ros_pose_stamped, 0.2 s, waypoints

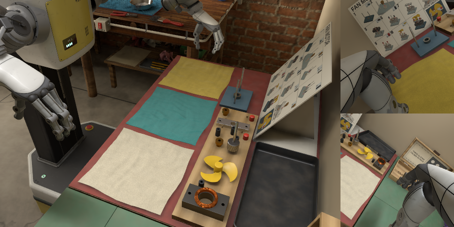R 429 -501 269, 0 0 -100, 100 0 0, 104, tips 9 -10 133, 25 112 135, 7 113 135, -11 113 131. L 558 260 106, 0 -6 -100, -100 0 0, 53, tips 13 -16 134, 25 -86 135, 6 -84 135, -11 -85 131. Base. Camera 855 -846 677, -29 72 -63, 92 38 1
right_pose: {position: {x: 0.4291, y: -0.5013, z: 0.2692}, orientation: {x: -0.707, y: -0.707, z: 0.000, w: 0.002}}
right_gripper: {position: 0.1037}
right_thumb: {thumb_x: 0.0088, thumb_y: -0.0100, thumb_z: 0.1331}
right_index: {index_x: 0.0249, index_y: 0.1122, index_z: 0.1349}
right_middle: {middle_x: 0.0065, middle_y: 0.1127, middle_z: 0.1353}
right_ring: {ring_x: -0.0114, ring_y: 0.1131, ring_z: 0.1313}
left_pose: {position: {x: 0.5583, y: 0.2601, z: 0.1057}, orientation: {x: 0.706, y: -0.708, z: 0.024, w: 0.021}}
left_gripper: {position: 0.0534}
left_thumb: {thumb_x: 0.0128, thumb_y: -0.0155, thumb_z: 0.1340}
left_index: {index_x: 0.0250, index_y: -0.0860, index_z: 0.1355}
left_middle: {middle_x: 0.0063, middle_y: -0.0842, middle_z: 0.1354}
left_ring: {ring_x: -0.0111, ring_y: -0.0847, ring_z: 0.1312}
base: {forward: 0.0000, left: 0.0000, turn_left: 0.000}

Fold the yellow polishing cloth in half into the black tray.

right_pose: {position: {x: 0.4292, y: -0.5012, z: 0.2693}, orientation: {x: -0.707, y: -0.707, z: 0.000, w: 0.002}}
left_pose: {position: {x: 0.5494, y: 0.2885, z: 0.0980}, orientation: {x: 0.706, y: -0.707, z: 0.023, w: 0.021}}
left_gripper: {position: 0.0465}
left_thumb: {thumb_x: 0.0138, thumb_y: -0.0195, thumb_z: 0.1340}
left_index: {index_x: 0.0250, index_y: -0.0810, index_z: 0.1355}
left_middle: {middle_x: 0.0063, middle_y: -0.0817, middle_z: 0.1354}
left_ring: {ring_x: -0.0111, ring_y: -0.0821, ring_z: 0.1312}
